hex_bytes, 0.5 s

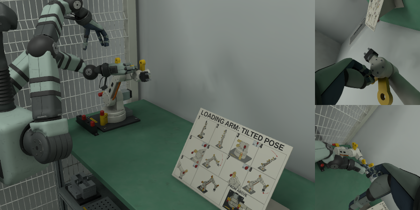R -258 294 1386, 0 100 0, 62 0 78, 81, tips 13 -10 103, 18 89 104, 3 90 105, -11 90 102. L -108 431 1532, 80 0 60, -58 22 78, 0, tips 13 -35 104, 20 -42 105, 5 -41 105, -9 -34 51. Base. Camera 1657, 0 37 93, 100 1 0

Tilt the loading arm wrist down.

7FC800801800800800000800800800800800800800800800800800800A6B7E47FA800811C36FE5800800800800800800800800800800800800800800800
